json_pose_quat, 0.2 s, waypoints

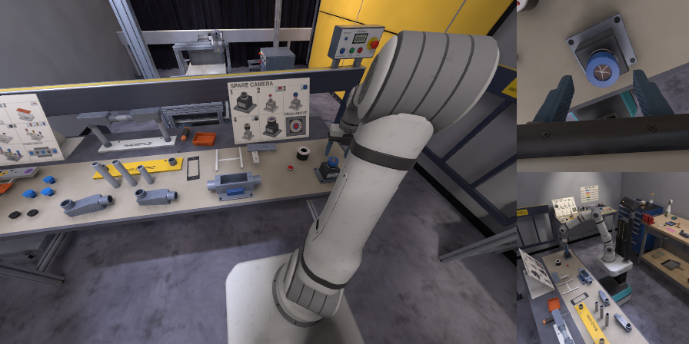R 458 -264 131, 1 0 -100, -36 -93 0, 64. Base. Head -10 48. Camera 1 136 597, 66 -12 -74, -17 -98 0
{"arm": {"position": [0.458, -0.264, 0.131], "rotation": [0.001, 0.983, -0.182, 0.004], "gripper": 0.064}, "base": [0.000, 0.000, 0.000], "head": [-0.174, 0.838]}

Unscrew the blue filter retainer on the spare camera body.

{"arm": {"position": [0.458, -0.264, 0.106], "rotation": [0.001, 0.983, -0.182, 0.003]}}
